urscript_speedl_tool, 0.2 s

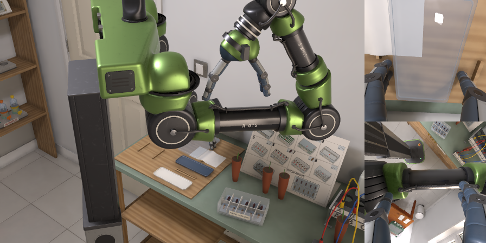R 129 483 895, 0 100 0, 98 0 21, 126, tips 0 -75 146, 12 74 147, -12 74 147. L 98 1254 1788, 0 100 0, -77 0 64, 126, tips 0 74 145, 12 -73 147, -12 -72 147. Base. Camera 2128, 0 54 84, 100 0 0

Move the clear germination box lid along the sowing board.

speedl(in_tool([0.000, 0.000, 0.000, 0.00, 0.00, 0.00]), a=5) # right
rq_move(0) # right
set_thumb([0.000, 0.000, 0.000]) # right
set_index([0.000, 0.000, 0.000]) # right
set_middle([0.000, 0.000, 0.000]) # right
speedl(in_tool([0.000, 0.000, 0.000, 0.00, 0.00, 0.00]), a=5) # left
rq_move(13) # left
set_thumb([0.000, 0.005, 0.003]) # left
set_index([0.000, -0.017, -0.001]) # left
set_middle([0.000, 0.009, 0.001]) # left
set_base([0.000, 0.000, 0.00])
